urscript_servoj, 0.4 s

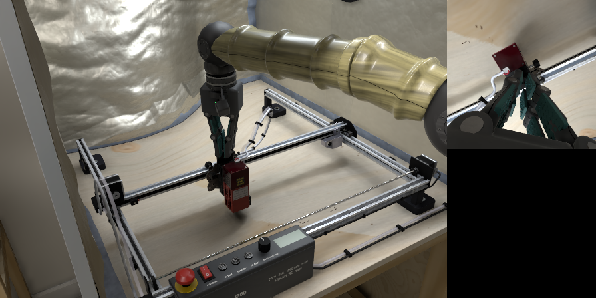R joints 117 -9 11 31 -5 -86 57, 1010 -19 170, 0 0 -100, 69 72 0, 8. Torso joints 513. Camera 267 352 649, 77 -38 -51, -47 -88 -5
servoj([2.0449, -0.1625, 0.1926, 0.5468, -0.0932, -1.4962, 1.0019])
rq_move(236)
set_torso([0.513])

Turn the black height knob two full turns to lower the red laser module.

servoj([2.0441, -0.1967, 0.0707, 0.5353, 0.0248, -1.5042, 1.7906])
rq_move(255)
